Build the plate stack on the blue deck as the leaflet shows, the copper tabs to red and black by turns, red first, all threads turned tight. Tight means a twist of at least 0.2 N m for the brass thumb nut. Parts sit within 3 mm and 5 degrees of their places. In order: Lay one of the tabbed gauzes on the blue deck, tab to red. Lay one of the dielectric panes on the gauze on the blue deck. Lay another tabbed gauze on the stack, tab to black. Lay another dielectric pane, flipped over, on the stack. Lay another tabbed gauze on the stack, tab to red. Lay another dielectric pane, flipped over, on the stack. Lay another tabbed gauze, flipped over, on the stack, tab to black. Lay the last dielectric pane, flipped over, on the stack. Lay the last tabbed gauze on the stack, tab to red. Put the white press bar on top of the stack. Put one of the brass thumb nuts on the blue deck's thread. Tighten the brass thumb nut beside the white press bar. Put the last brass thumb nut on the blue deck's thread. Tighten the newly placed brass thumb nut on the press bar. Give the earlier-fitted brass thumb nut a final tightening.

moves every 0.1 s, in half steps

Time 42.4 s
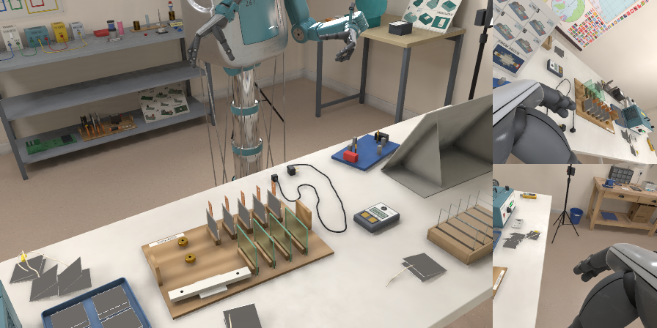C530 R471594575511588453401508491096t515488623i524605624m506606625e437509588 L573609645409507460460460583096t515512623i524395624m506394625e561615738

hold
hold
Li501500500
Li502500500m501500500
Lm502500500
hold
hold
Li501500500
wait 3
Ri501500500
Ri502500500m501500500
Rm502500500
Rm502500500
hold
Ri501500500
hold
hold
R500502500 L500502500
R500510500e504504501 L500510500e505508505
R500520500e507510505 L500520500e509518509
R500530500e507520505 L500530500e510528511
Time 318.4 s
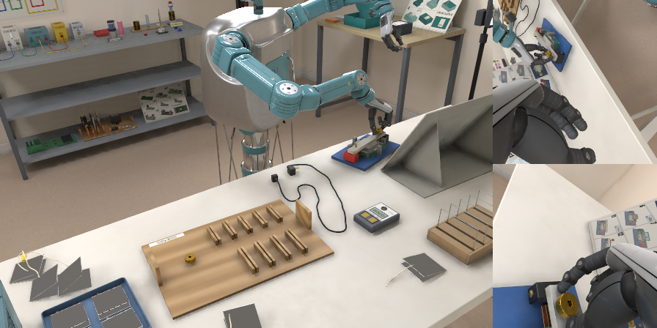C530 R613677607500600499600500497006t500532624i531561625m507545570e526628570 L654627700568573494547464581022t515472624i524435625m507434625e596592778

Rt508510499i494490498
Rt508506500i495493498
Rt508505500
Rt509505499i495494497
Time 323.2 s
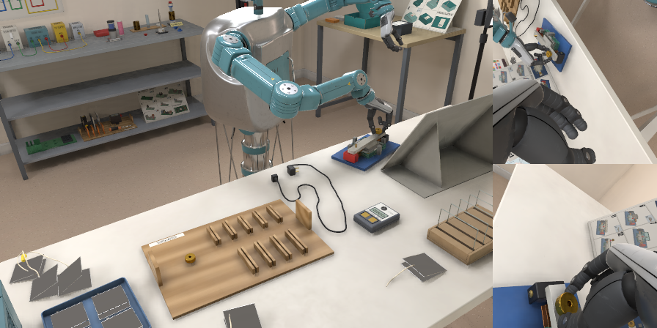C530 R613677607500600499600500497011t512529625i519565625m507545570e526628570 L654627700568573494547464581022t515472624i524435625m507434625e596592778

hold
Rt503499499i498501499
Rt502496499i498504499
Rt500496499
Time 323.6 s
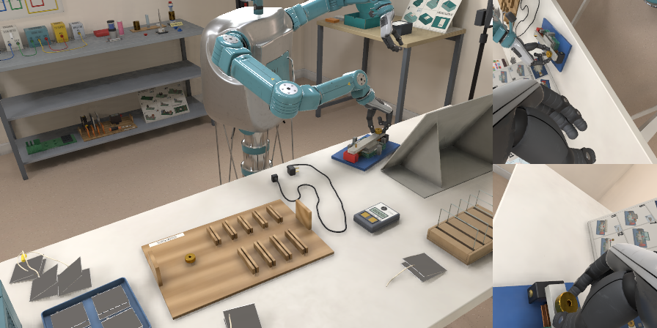C530 R613677607500600499600500497014t517527624i515567625m507545570e526628570 L654627700568573494547464581022t515472624i524435625m507434625e596592778

Rt495498500i505502500
Rt488501500i512499500
Rt484506500i515494500
Rt487508500i512492500
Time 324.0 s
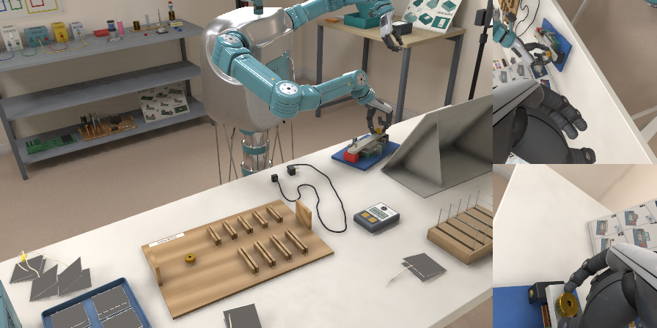C530 R613677607500600499600500497014t506527624i526567625m507545570e526628570 L654627700568573494547464581022t515472624i524435625m507434625e596592778

Rt495508500i505492500
Rt503509500i498491499
Rt507510499i494490498
Rt508506500i494493498
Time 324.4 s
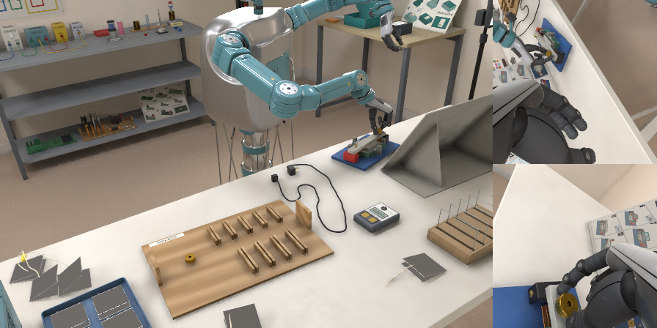C530 R613677607500600499600500497002t501535624i530559625m507545570e526628570 L654627700568573494547464581022t515472624i524435625m507434625e596592778

hold
Rt509505499i495494497
Rt509505498i494494497
Rt510505498i493494497
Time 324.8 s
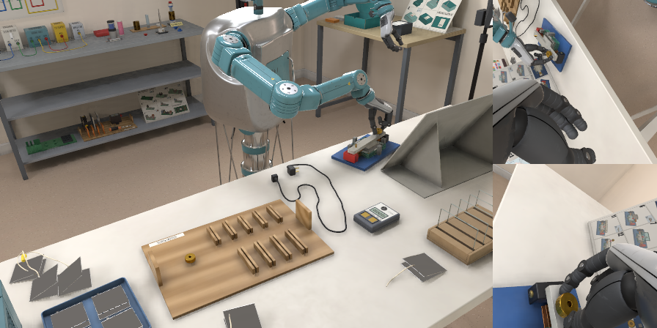C530 R613677607500600500600500497005t504533625i527561626m507545570e526628570 L654627700568573494547464581022t515472624i524435625m507434625e596592778

Rt511506498i493493497
Rt511507498i493492497
Rt510509497i494491497
Rt508510497
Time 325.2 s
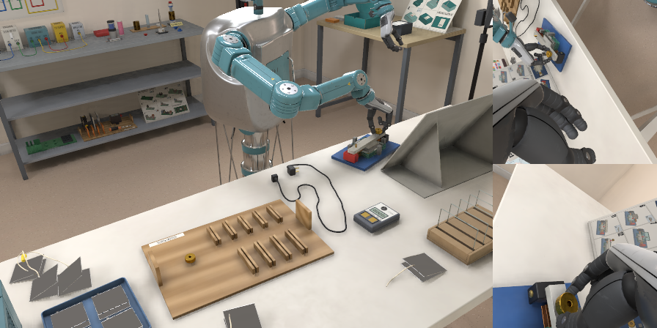C530 R613677607500600499600500497011t514529625i517565625m507545570e526628570 L654627700568573494547464581022t515472624i524435625m507434625e596592778

Rt504500500i498500500
Rt502497500i499503500
Rt501496500i499504500
Rt497497499i502503499
